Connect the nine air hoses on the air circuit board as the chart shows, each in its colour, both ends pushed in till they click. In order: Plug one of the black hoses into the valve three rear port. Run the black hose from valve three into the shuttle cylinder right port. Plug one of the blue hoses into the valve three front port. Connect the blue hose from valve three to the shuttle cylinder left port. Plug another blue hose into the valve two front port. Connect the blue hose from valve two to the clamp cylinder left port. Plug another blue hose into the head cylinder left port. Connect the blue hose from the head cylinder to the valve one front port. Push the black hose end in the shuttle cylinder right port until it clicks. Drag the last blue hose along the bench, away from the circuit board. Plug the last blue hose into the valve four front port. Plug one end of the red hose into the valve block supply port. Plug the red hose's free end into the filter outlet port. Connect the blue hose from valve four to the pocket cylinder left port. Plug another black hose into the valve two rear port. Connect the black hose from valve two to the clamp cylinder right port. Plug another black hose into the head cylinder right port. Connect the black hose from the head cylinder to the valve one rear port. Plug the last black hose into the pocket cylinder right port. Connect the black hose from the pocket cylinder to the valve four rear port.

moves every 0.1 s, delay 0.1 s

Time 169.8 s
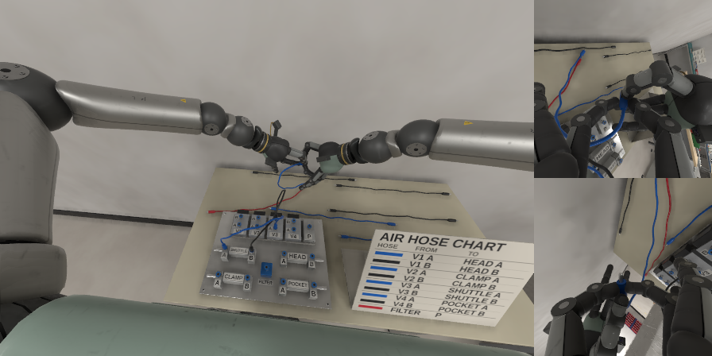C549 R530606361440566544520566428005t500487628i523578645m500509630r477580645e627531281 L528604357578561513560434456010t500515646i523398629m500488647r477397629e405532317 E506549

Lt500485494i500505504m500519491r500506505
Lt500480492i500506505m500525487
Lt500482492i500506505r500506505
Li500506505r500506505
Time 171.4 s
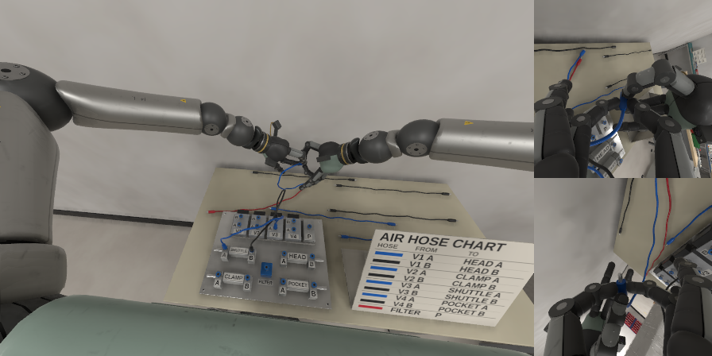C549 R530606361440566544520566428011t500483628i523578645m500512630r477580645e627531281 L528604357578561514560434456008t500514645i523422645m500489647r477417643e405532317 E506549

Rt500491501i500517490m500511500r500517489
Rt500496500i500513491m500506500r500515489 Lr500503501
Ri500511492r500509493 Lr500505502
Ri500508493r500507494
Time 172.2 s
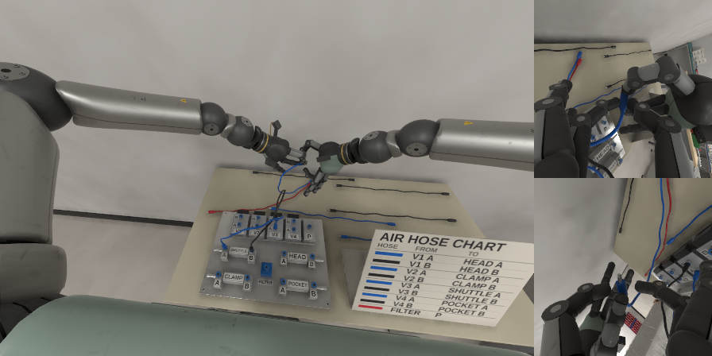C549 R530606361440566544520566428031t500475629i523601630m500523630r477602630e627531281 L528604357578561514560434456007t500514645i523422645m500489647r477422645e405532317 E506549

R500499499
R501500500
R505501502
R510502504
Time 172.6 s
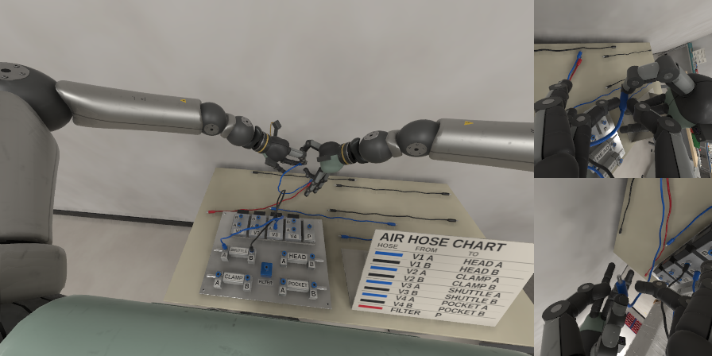C549 R530606361440566544520566428031t500475629i523602629m500523630r477602629e627531281 L528604357578561514560434456007t500514645i523422645m500489647r477422645e405532317 E506549

R517501508500499499500
R522496509501498499500
R522482504501496500500 L499499498501500503500
R520467497501494500500e510499484 L497499497503500507500
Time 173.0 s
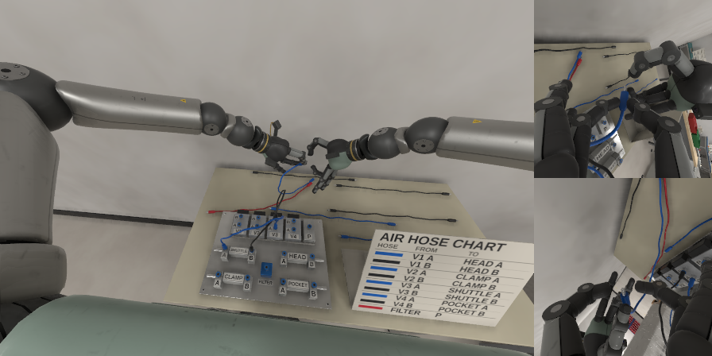C549 R538606364439567543522566429031t500475629i523602629m500523630r477602629e629532279 L528604357577562514561434456007t500514645i523422645m500489647r477422645e405532317 E506549

R515452491501492500500e510493481 L496498494506500513500
R512444486501491500500e507486481 L494499493509500518500
R510440485501491501500e504482482 L492499492511500523500m500513494
R510441485500491502500 L491500492511499526500m500512495
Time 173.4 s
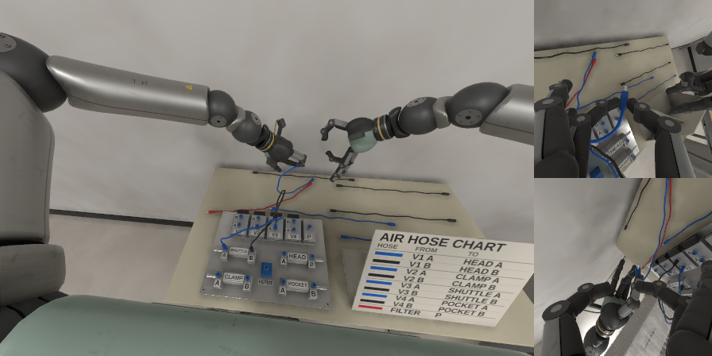C549 R545585361434566537530568433031t500475629i523602629m500523630r477603629e633529270 L525605355563575520573453450007t500514645i523422645m500489647r477422645e411523316 E506549

R510443486500491503500 L491500492511498526500t500491496m500515493
R508450487500492503500 L490500492509497525500t500489495m500517492
R505463490500494503500 L488502492503493521500t500487495m500519491
R502475494 L486503492497488517500t500486494m500522489
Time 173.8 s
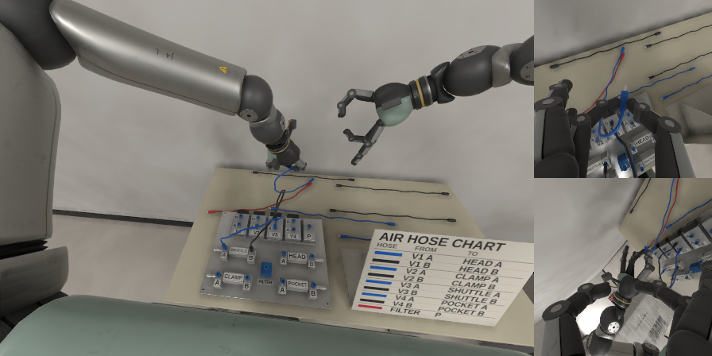C549 R549562355427562529535570437031t500475629i523602629m500523630r477603629e635523263 L520606352531589533585490448006t500513644i523422645m500489646r477422645e429507315 E506549

R499489497500498501500 L483505492491482512500t500485493m500524487
L481506492487478508500t500485493m500525487e520500501
R498499499 L481508492484477505500e511506504
L482509492484477503500e505511506
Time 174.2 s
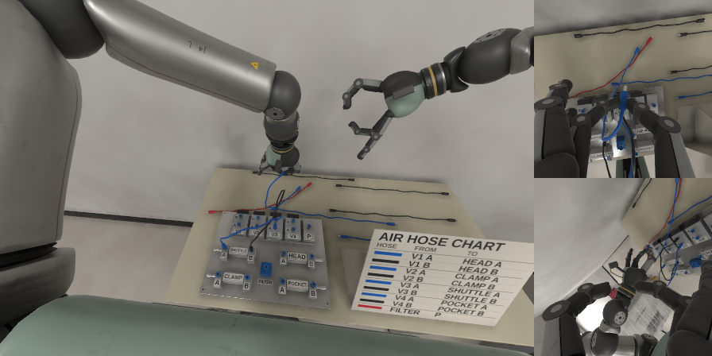C549 R549558354426561527535570438031t500475629i523602629m500523630r477603629e635522262 L513609349508597525597499474006t500513644i523422645m500489646r477422645e441504314 E506549

L481510492484476502500
L480509492484476501500t500487494m500522489
L480510492483476499500t500492497i500501500m500514494
R498499499 L480511493484477497500t500494498m500512495
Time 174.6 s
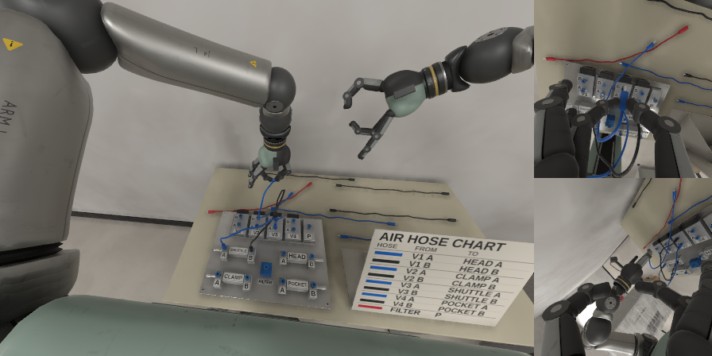C549 R550558354426561527535570438031t500475629i523602629m500523630r477603629e635522261 L505613346501600501599499510006t500513644i523422645m500489646r477422645e440509317 E506549

L478512492484477496500
L477513492485477495500
L475517490485479494500t500493497i500499500
L473521488485482493500
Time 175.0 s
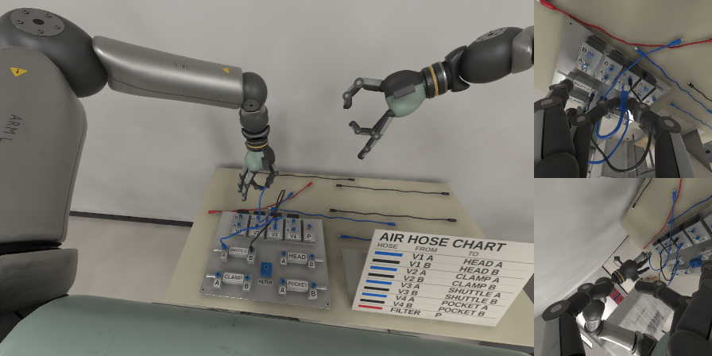C549 R550558354426561527535570438031t500475629i523602629m500523630r477603629e635522261 L496618342511597480590499544007t500514645i523423645m500489646r477422645e428519320 E506549

L472526485487485492500
L475531482489489492500
L487533479492493494500
L499533476495496496500e492524501
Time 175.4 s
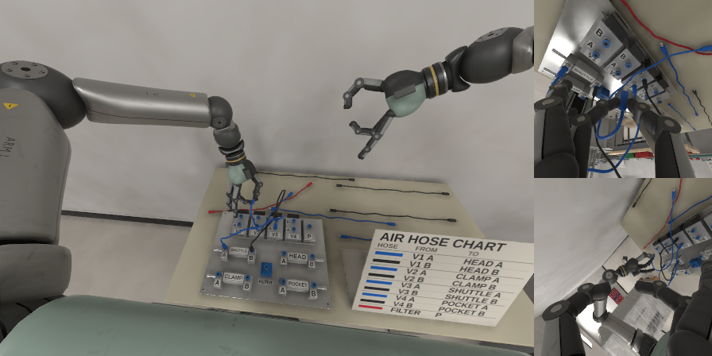C549 R550558354426561527535570438031t500475629i523602629m500523630r477603629e636522261 L486630335527590466579500562007t500514645i523422645m500489646r477422645e410532319 E506549

L509530478497498498500
L512526482
L509518488
L504510493
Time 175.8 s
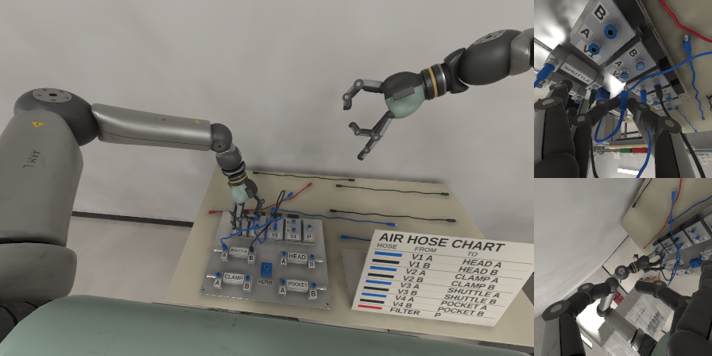C549 R550559354426561527535570438031t500475629i523602629m500523630r477603629e635523261 L490643327530588463577500564007t500514645i523422645m500489646r477422645e408542320 E506549

hold
hold
L499499499
hold
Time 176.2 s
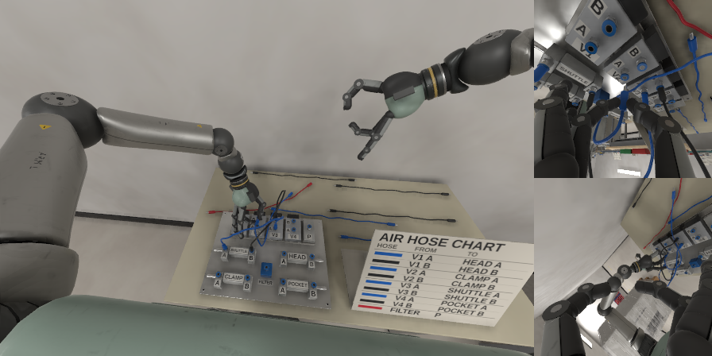C549 R550559354426561527535570438031t500475629i523602629m500523630r477603629e635523261 L491645326530588464577500564007t500514645i523422645m500489646r477422645e409544320 E506549

hold
hold
R498499499
R497499499
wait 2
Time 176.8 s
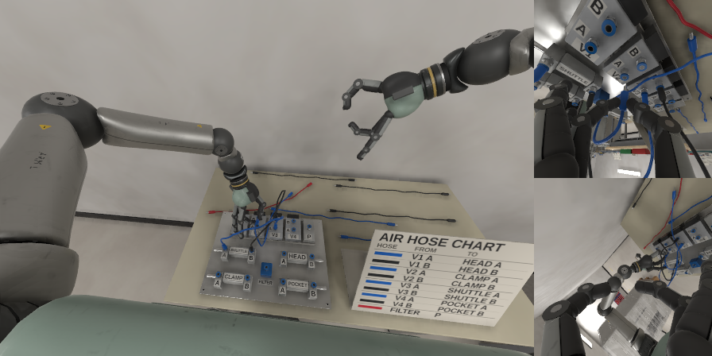C549 R549559354426561527535570438031t500475629i523602629m500523630r477603629e635523262 L491645326530588464577500564007t500514645i523422645m500489646r477422645e409544320 E506549

hold
L499501500498500500500
L498503501496500499500
L498506501493500498500
L498507501492500498500
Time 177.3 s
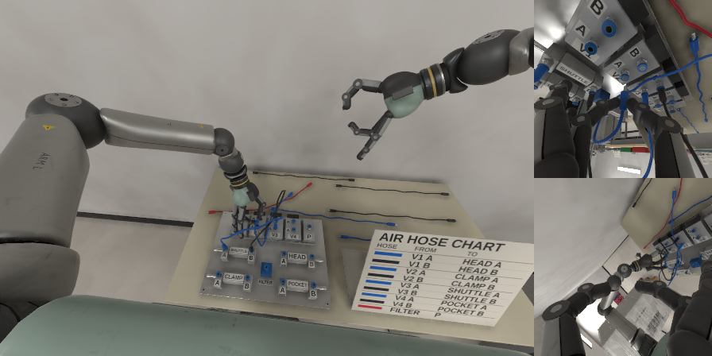C549 R549559354426561527535570438031t500475629i523602629m500523630r477603629e635522262 L490646326531587461577501564007t500514645i523422645m500489646r477422645e409545321 E506549

L498506501493500498500
L498504501494500499500
hold
hold
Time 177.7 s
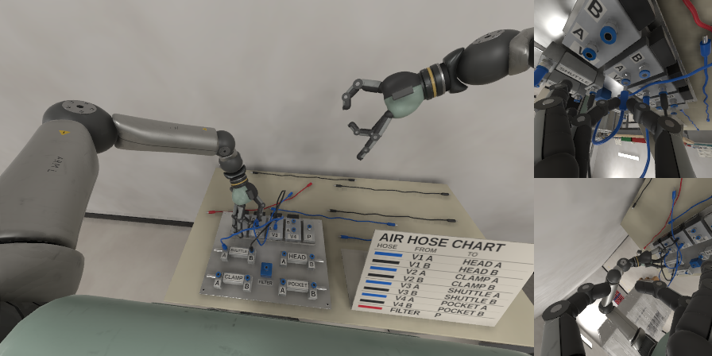C549 R549559354426561527535570438031t500475629i523602629m500523630r477603629e635522261 L490649327533581452577507563007t500514645i523422645m500489646r477422645e412548322 E506549

hold
hold
hold
L499501499
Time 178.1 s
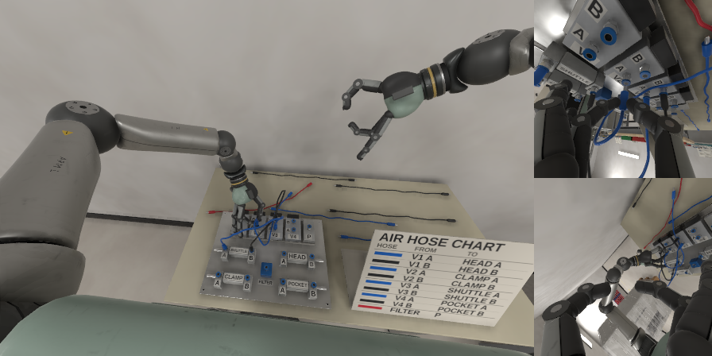C549 R549559354426561527535570438031t500475629i523602629m500523630r477603629e635523262 L490649327533581451577507563007t500514645i523422645m500489646r477422645e413548322 E506549

L499502499
L500504499
L500504499
L499504498
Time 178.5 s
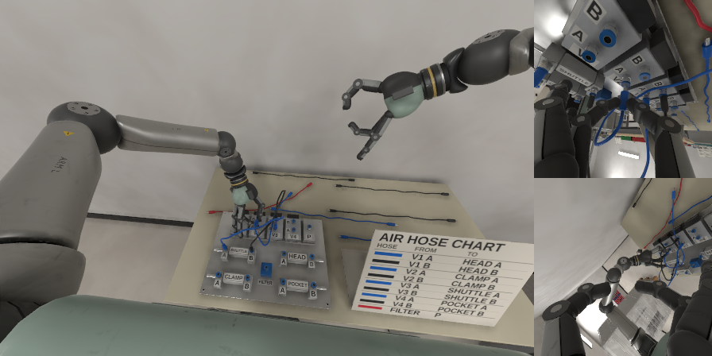C549 R549559354426561527535570438031t500475629i523602629m500523630r477603629e635523262 L490650327533581451577507563007t500514645i523422645m500489646r477422645e413549322 E506549

L499503499
L499502499
Lt500491497m500515494
Lt500490496m500517492
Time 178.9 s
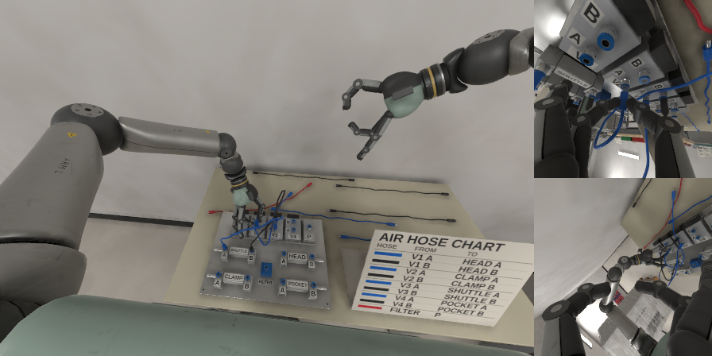C549 R549559354426561527535570438031t500475629i523602629m500523630r477603629e635523262 L490651327533581451577507563006t500513645i523422645m500489646r477422645e413550322 E506549

Lt500488495m500520490
Lt500484493i500499499m500525486r500499500
Lt500476487m500535477
Lt500475486m500537475
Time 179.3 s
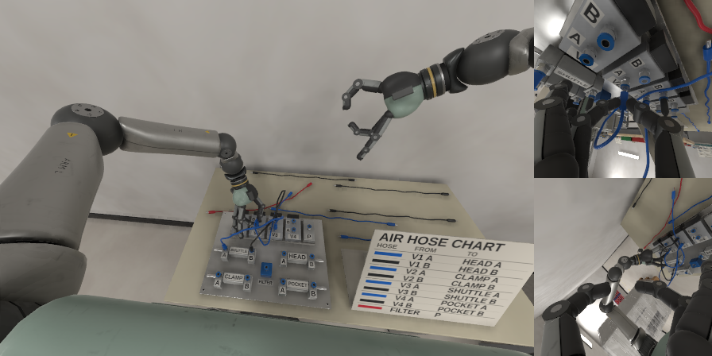C549 R549559354426561527535570438031t500475629i523602629m500523630r477603629e635523262 L490651327533581451577507563006t500513645i523422645m500490646r477422645e413550322 E506549

L499502498
L499505499t500476487i500501500r500501500
L499508499
L499509498
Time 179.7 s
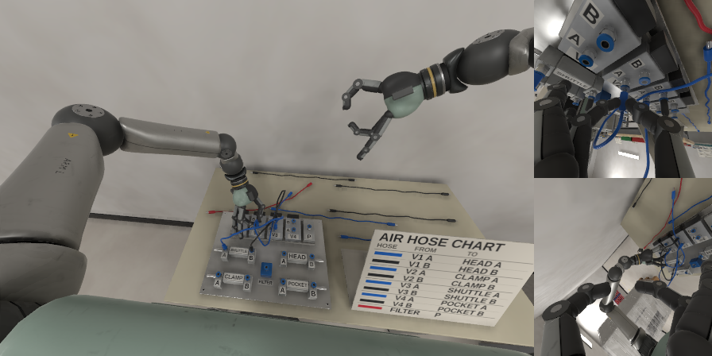C549 R549559354426561527535570438031t500475629i523602629m500523630r477603629e635523262 L490652327533581451577507563004t500512644i523422644m500490646r477422645e413550323 E506549

L499510498
L499509498500500500500
L499505498
L499502498
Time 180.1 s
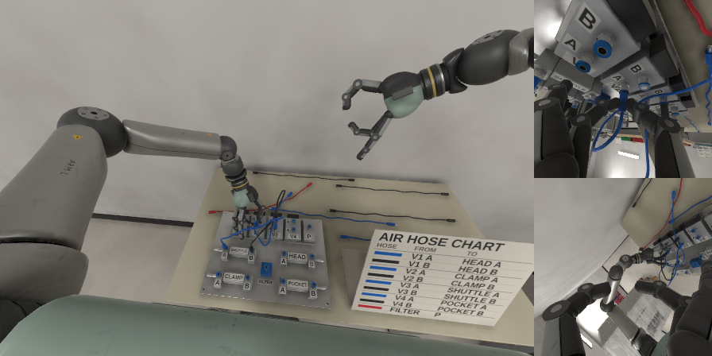C549 R549559354426561527535570438031t500475629i523602629m500523630r477603629e635523262 L490654328533581451577507563004t500512644i523423645m500490646r477422645e414552323 E506549

L499500498
L500498498
hold
hold
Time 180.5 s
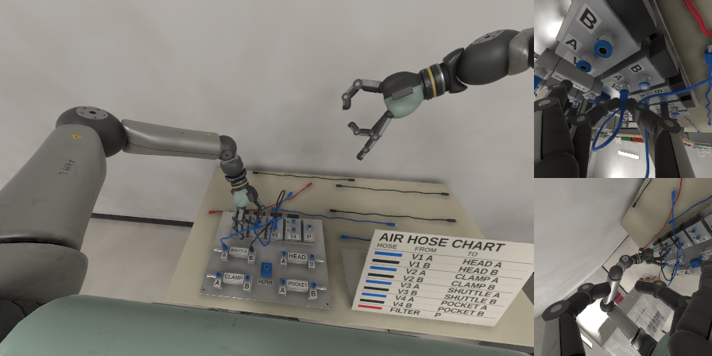C549 R549559354426561527535570438031t500475629i523602629m500523630r477603629e635522262 L490653327533581451577507563004t500512644i523423645m500490646r477422645e414551323 E506549

Lt500482491m500530483
Lt500494498m500511496
Lt500501500m500500501
Lm500499500
L500499498
Lt500500499m500500499
Lt500503499i500497499m500497499r500497499
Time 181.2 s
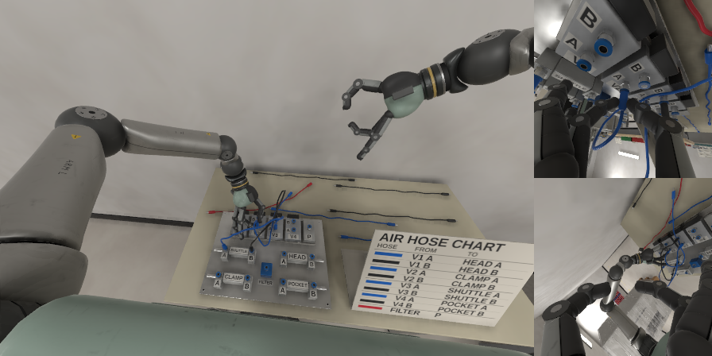C549 R549559354426561527535570438031t500475629i523602629m500523630r477603629e635522261 L490653327533581451577507563009t500514644i523423645m500487647r477422645e414551322 E506549

Lt500508500i500490495m500493499r500490495
Lt500509501i500487493m500492500r500483491
Lt500506501i500483490m500494501r500484490
Lt500502501m500498501r500486490
L497498501i500491494r500491492
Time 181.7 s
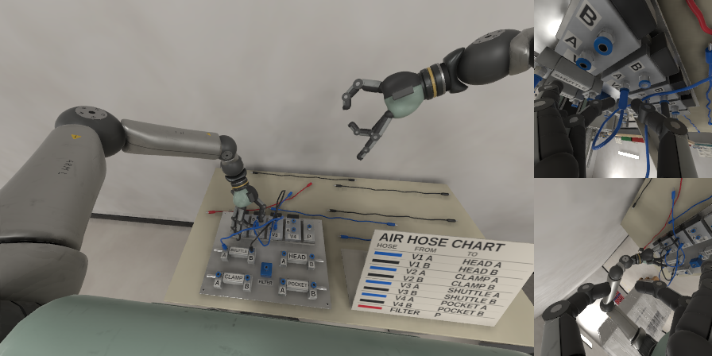C549 R549559354426561527535570438031t500475629i523602629m500523630r477603629e635523262 L490653327533581451577507563023t500521645i523411638m500480646r477408638e414551323 E506549

L495496504i500492494r500493494
L491493508
L488489511
L487482513
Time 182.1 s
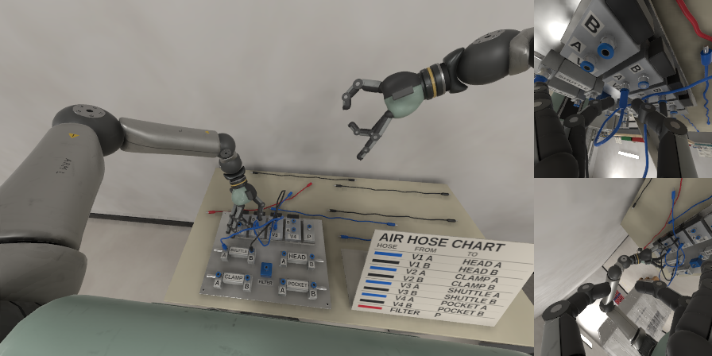C549 R549559354426561527535570438031t500475629i523602629m500523630r477603629e635523262 L488651329533581451577507563024t500522645i523399630m500480647r477399630e413550322 E506549

L487475513
L489464511
L491455508r500499500
L495446504
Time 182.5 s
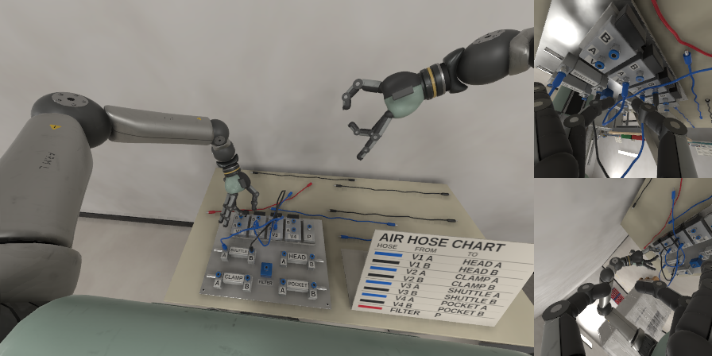C549 R549559354426561527535570438031t500475629i523602629m500523630r477603629e635522261 L483641335533581451577507563024t500521645i523398629m500480647r477398629e411543321 E506549

L498441500
L499439499e498465490
L500437499e501463489
L500440498
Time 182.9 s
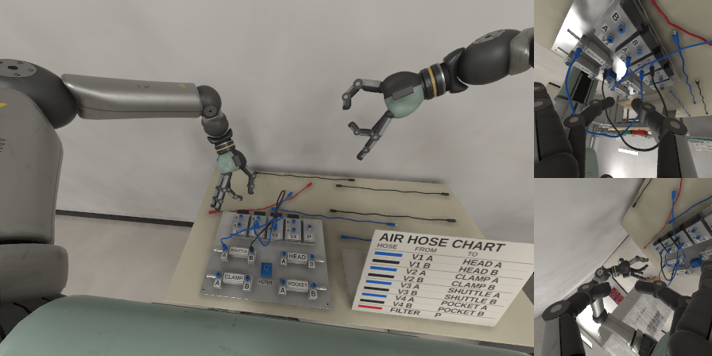C549 R549558354426561527535570438031t500475629i523602629m500523630r477603629e635522261 L482616336533581452577507563024t500521645i523398629m500480647r477397629e407529317 E506549

L500445498
L500457499
L500471499
L500487498
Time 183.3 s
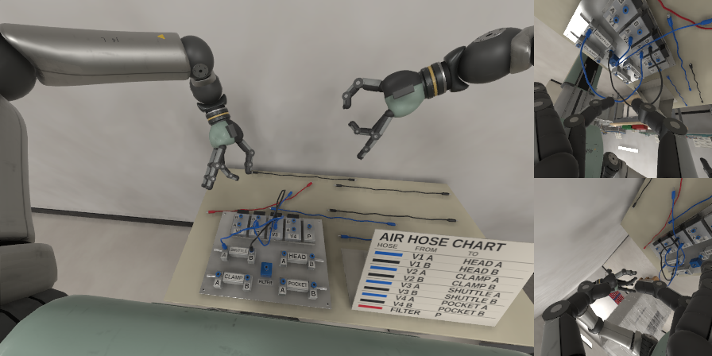C549 R549558354426561527535570438031t500475629i523602629m500523630r477603629e635522262 L482593337533581452577507564024t500521645i523398629m500480647r477397629e408516312 E506549

L499496499
L499500499500500499500
L499500499500500499500
R499500498t500502500m500499500 Lt500501500m500499500
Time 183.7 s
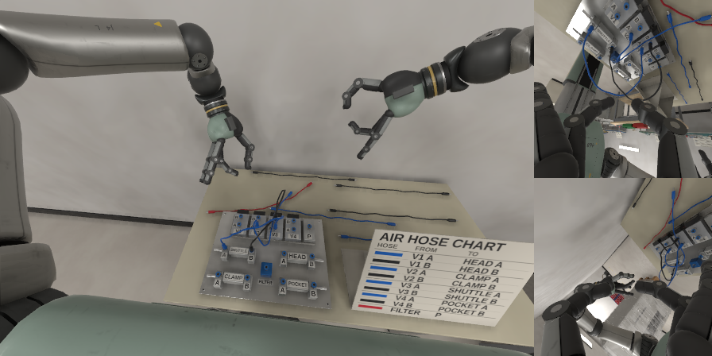C549 R549558354426561527535570438031t500475629i523602629m500523630r477603629e635522262 L482589336533581451577507563024t500521645i523398629m500480647r477397629e408514311 E506549

R498506500499501498500 L499498499499497501500t500503500m500497500
R496515503498501495500t500504499i500499501m500494498r500498502 L498496501498492503500
R492528506496501491500t500501500i500501500m500499500r500500501e486489520 L497493504496486505500
R488540509494502488500m500499500e480487528 L496492505494480506500
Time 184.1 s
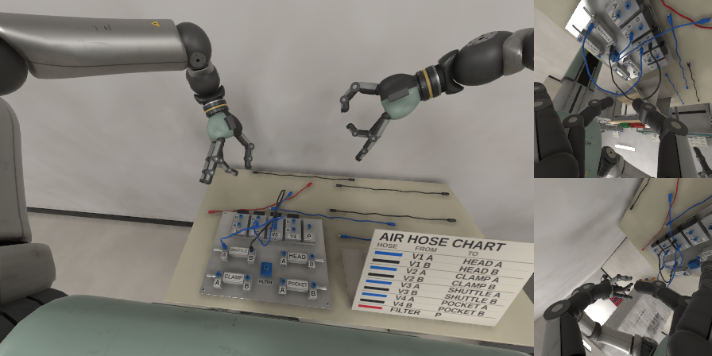C549 R549561355428564527537568437028t500477629i523602629m500522630r477602629e634522264 L482589337534581452573509567027t500523645i523398629m500478647r477397629e407515311 E506549

R486549512493502486500t500505498i500497503m500493497r500497502e474488536 L496490506493476507500e490501495
R486554513493501484500t500500501i500499501m500500501r500500499e468489541 L496489506492475507500e490500494
R486555512493499483500t500501499m500498500r500502498 L496488506492474507500
R486554512494498483500t500505498i500498502m500494498r500502498 L496489506491474507500
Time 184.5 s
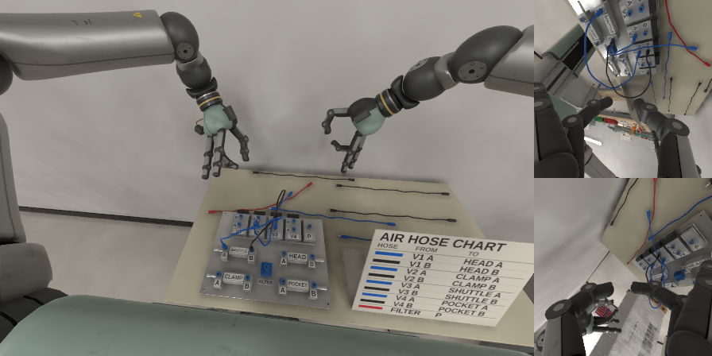C549 R544583360443580521548552430020t500479628i523601630m500517628r477598633e624516277 L481584340541580456545523586029t500524645i523398629m500477647r477397629e402515309 E506549

R486556512494497482500t500501500i500501499m500501501r500504496 L497489506490474506500
R487555513495496483500t500500501 L497489506490474506500
R487555513496495483500r500504496 L497489506490474505500
R487556513497494483500i500502498r500507494e444523541 L498489506490474505500e489502494
